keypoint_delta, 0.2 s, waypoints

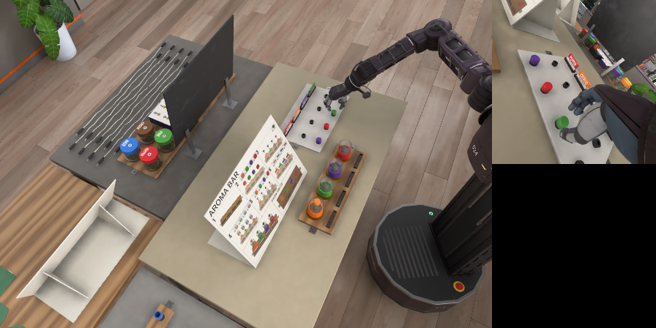R 277 1149 1010, 0 100 0, -100 0 -1, 32, tips 13 17 105, 20 61 106, 5 61 105, -9 34 56, -18 32 51. Base. Camera 1201, -7 83 55, 100 8 0

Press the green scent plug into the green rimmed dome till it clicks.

R498500499505499501496499501t500500500i500500500m500500500r500500500l500500500 B500500500
